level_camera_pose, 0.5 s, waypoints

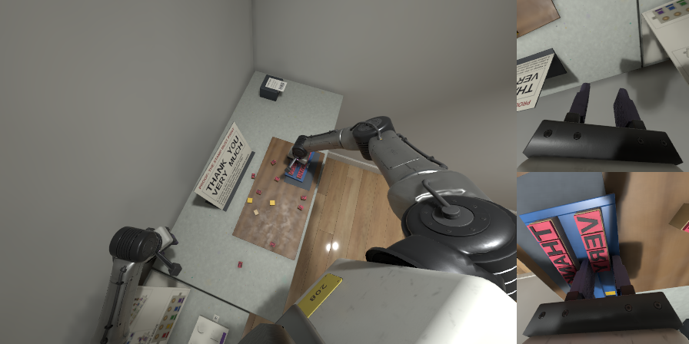R 198 925 420, 2 100 2, -91 1 42, 31. L -299 668 7, 0 100 0, -77 0 -64, 40. Base. Head -40 69. Camera 965, 0 93 36, 100 0 0
R549731355502600502409501542031 L425667252500600500423500436040 B500500500 E500500

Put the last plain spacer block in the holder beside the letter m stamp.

R549727355502600502409501542040 B500499500 E502500
